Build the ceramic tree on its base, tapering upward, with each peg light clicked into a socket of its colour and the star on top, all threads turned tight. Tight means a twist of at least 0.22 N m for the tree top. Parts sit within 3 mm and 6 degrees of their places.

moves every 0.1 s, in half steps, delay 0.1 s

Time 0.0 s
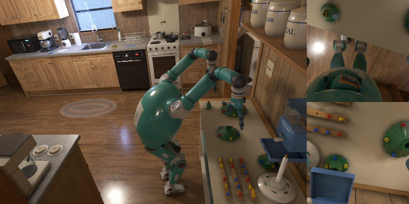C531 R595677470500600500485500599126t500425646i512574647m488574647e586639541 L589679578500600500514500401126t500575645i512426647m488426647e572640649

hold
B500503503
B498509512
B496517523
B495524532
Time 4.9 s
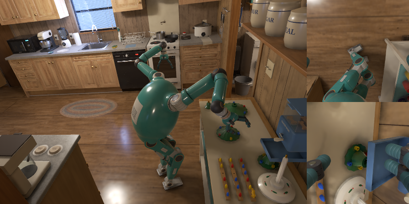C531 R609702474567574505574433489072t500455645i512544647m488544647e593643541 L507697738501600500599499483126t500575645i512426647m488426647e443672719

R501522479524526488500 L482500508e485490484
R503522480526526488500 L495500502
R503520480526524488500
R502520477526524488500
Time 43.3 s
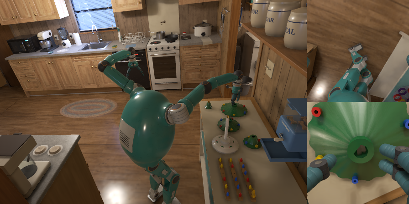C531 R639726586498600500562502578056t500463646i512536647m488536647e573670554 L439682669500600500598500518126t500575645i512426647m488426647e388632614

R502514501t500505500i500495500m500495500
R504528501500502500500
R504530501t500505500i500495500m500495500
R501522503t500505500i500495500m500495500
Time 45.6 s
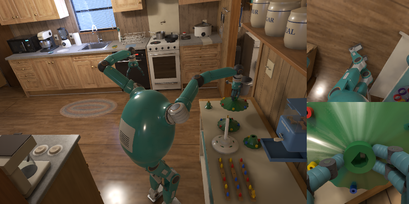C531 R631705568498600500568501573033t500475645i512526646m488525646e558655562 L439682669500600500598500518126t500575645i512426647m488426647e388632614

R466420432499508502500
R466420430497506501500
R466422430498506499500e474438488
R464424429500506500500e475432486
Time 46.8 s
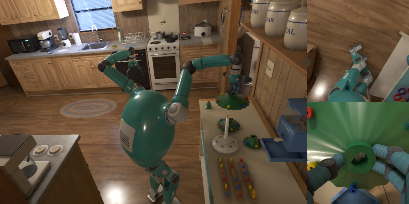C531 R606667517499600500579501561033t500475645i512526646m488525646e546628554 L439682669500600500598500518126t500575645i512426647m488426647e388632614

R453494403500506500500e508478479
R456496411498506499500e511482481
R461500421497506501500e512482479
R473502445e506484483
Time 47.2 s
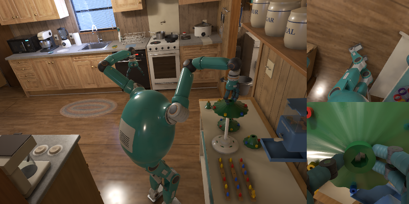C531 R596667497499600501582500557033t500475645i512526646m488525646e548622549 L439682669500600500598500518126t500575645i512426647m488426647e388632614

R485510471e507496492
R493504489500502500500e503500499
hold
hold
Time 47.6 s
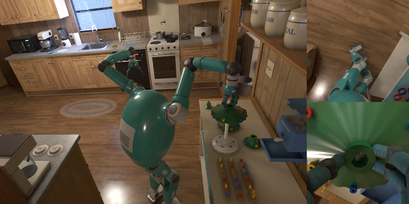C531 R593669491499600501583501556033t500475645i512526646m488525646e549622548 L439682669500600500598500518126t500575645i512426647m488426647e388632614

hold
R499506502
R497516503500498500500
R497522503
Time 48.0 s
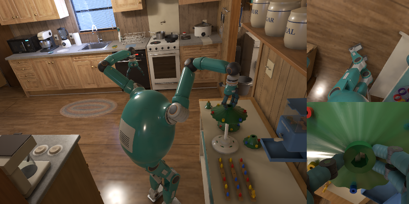C531 R593670491499600500583501556033t500475645i512526646m488525646e549623549 L439682669500600500598500518126t500575645i512426647m488426647e388632614

R499524502e502508507
R500528500e502508507
R500532500e504510508
R499546502e506518513
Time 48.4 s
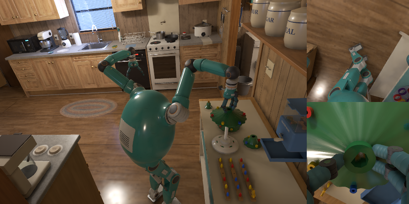C531 R593678491499600501582501557033t500475645i512526646m488525646e550625551 L439682669500600500598500518126t500575645i512426647m488426647e388632614

R497558501498500499500e507524515
R497570501495500496500e507536522
R499568502490500492500e500544530
R499556504481500487500e480554544
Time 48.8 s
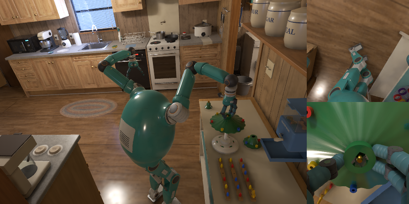C531 R593691492501600498582501557033t500475645i512526646m488525646e551633556 L439682669500600500598500518126t500575645i512426647m488426647e388632614

R496542505473500481500e457562552
R496538505469500480500e445570556
R496538505469500480500
R497544503473500481500
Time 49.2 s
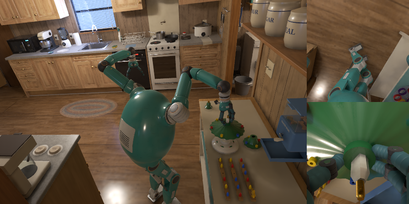C531 R593701492514597479582501557033t500475645i512526646m488525647e541648567 L439682669500600500598500518126t500575645i512426647m488426647e388632614

R497544503478500485500
R496550500
R496552499494500498500e493542508
R498546499e497524503
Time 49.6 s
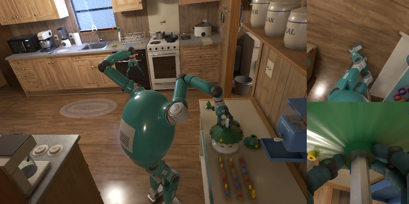C531 R592712492522592467582501557033t500475645i512526646m488525647e536661571 L439682669500600500598500518126t500575645i512426647m488426647e388632614

R498538499e499502497
R498528499500502500500e496456492
R497518501500500500500e493424485
R499508502e494442487
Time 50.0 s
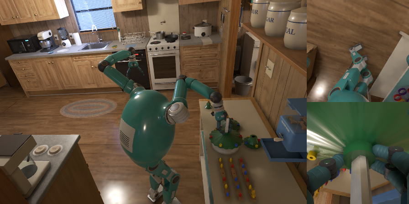C531 R592719492522592467583501556033t500475645i512526645m488525647e535653570 L439682669500600500598500518126t500575645i512426647m488426647e388632614

Re495480496
hold
hold
R499500502t500518493i500487497m500486495
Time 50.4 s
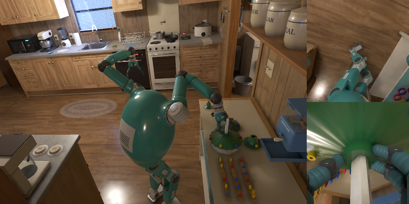C531 R592720492522592467582501557033t500475645i512526645m488525647e535651569 L439682669500600500598500518126t500575645i512426647m488426647e388632614

Rt500506499i500495500m500495499
R497496503t500499500i500501500m500501500
R493490506t500498500i500502500m500502500e484484498
R486478516t500497500i500503500m500503500e462430482 Le500502500
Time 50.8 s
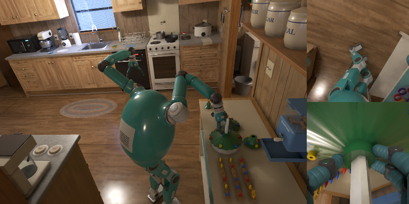C531 R592720492522592467582501557037t500473646i512527646m488527647e534649569 L439682669500600500598500518126t500575645i512426647m488426647e388632614

R477464528t500497500i500504500m500503500e437400468
R469444542t500495500m500505500e412436478
R468432546501500503500m500504500e412478491
R486414527512500509500i500501501e463472486
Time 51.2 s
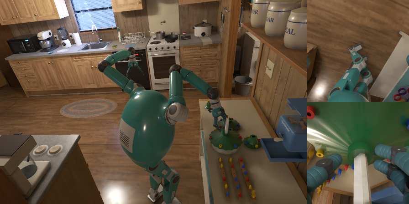C531 R587710499522592467582501557045t500469646i512531646m488531647e517636564 L438682668500600500598500518126t500575645i512426647m488426647e388632614

R504402500522500515500i500501501e528456476
R520398475527500519500e577448465
R528400464528500521500m500500499e602448455
R528410459528502521500e609460453
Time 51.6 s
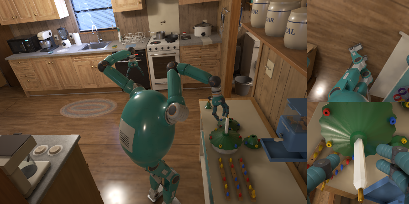C531 R588689499512598482582501557048t500467646i512532647m488532647e529625558 L439682669500600500598500518126t500575645i512426647m488426647e388632614

R525416462525502518500e603474453
R519440473519500513500e577488465
R514464486512500509500e546492474
R507484494
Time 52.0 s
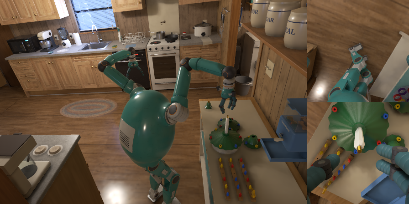C531 R592674493500600498583501556048t500467646i512532647m488532646e545621549 L439682669500600500598500518126t500575645i512426647m488426647e388632614

hold
hold
R503500499
hold
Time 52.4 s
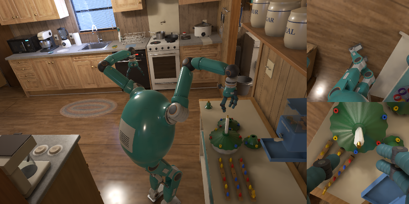C531 R593672492499600500583501556048t500467646i512532647m488532646e546621549 L439682669500600500598500518126t500575645i512426647m488426647e388632614

B500501499
B501504496
B501509489
B501516480
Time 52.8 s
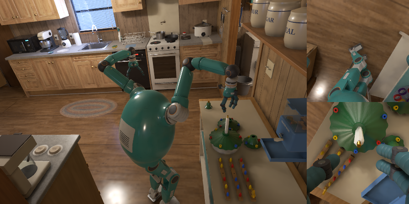C531 R592673491499600500583501555048t500467646i512532647m488532646e545621549 L440682670500600500599500517126t500575645i512426647m488426647e388632617

B502522472
B503527466
R499498504 B504530461
B504533458
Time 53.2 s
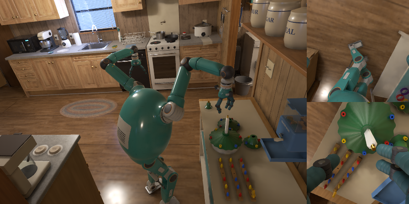C531 R583672490499600500588501548048t500467646i512532647m488532646e541621551 L447682681500600500600500509126t500575645i512426647m488426647e392632634

B504534456
B504534457
B504533458
B503530461
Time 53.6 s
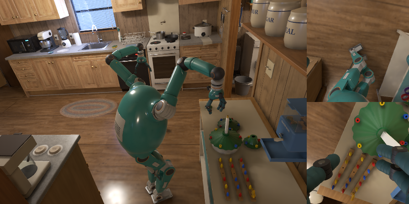C531 R569672489499600500593501536048t500467646i512532647m488532646e536621555 L459682696500600500600500496126t500575645i512426647m488426647e399632657

B503525467
B502520474
R501502496 B501515481
B501509488
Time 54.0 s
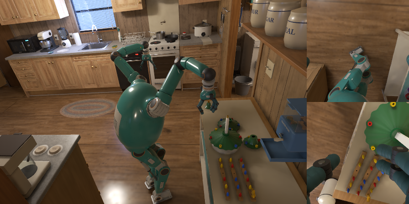C531 R559672489499600500596501527048t500467646i512532647m488532646e533621558 L470682706500600500599500486126t500575645i512426647m488426647e405632670

hold
hold
hold
hold
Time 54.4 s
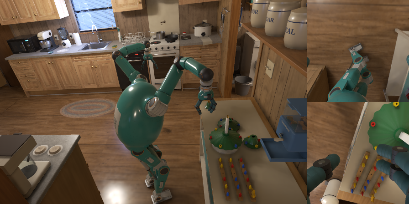C531 R559673489499600500597501526048t500467646i512532647m488532646e533621558 L472682706500600500599500485126t500575645i512426647m488426647e406632672

hold
hold
hold
hold
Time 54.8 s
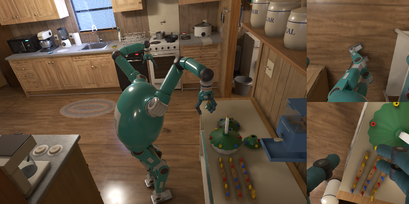C531 R559672489499600500597501526048t500467646i512532647m488532646e533621558 L471682706500600500599500485126t500575645i512426647m488426647e406632672

R503492497t500505500i500495500m500495500
R510490491500502500500
R525512479t500505500i500495500
R540540468500502500500t500505500i500495500m500496500
